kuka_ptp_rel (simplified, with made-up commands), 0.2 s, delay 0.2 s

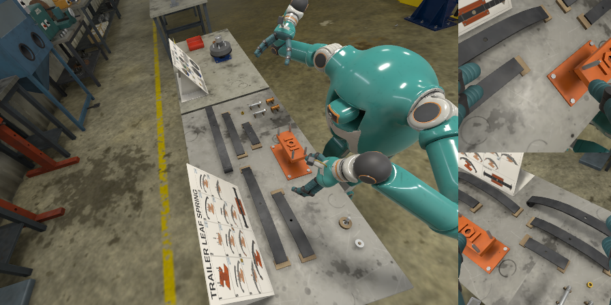R joints 28 79 67 142 -69 100 -59, 304 -301 405, 75 34 -57, 46 -88 8, 126, tips 0 -75 146, 12 74 147, -12 74 147. L joints 59 71 -12 116 -78 81 -82, 469 183 256, 24 -60 -77, -75 -61 25, 101, tips 0 61 146, 12 -58 147, -12 -58 147. Torso joints 441. Base. Camera 748 468 864, -13 -63 -77, -91 38 -17

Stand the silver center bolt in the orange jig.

L: PTP_REL {A1 -2.28, A2 4.20, A3 -0.01, A4 3.23, A5 0.09, A6 2.09, A7 5.80}
L: GRIP(74.7)
L: SET_thumb({thumb_x 0.0, thumb_y -4.8, thumb_z 0.0})
L: SET_index({index_x 0.0, index_y 7.0, index_z 0.0})
L: SET_middle({middle_x 0.0, middle_y 7.0, middle_z 0.0})
